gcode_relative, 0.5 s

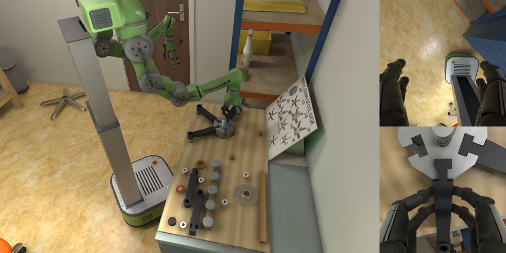R 534 -275 60, 0 1 -100, -53 85 1, 24, tips 19 -19 146, 18 21 146, -18 19 146, -18 -19 146. L 427 275 164, 0 0 -100, 0 -100 0, 126, tips 18 74 147, 18 -74 147, -18 -74 147, -18 74 147. Base. Camera -169 -1098 991, 33 64 -70, 88 -48 -2

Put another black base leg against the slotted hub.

T1 G91 G1 X0.6 Y-1.7 Z-11.4 A-0.3 B-0.2 C-1.6 S9.3
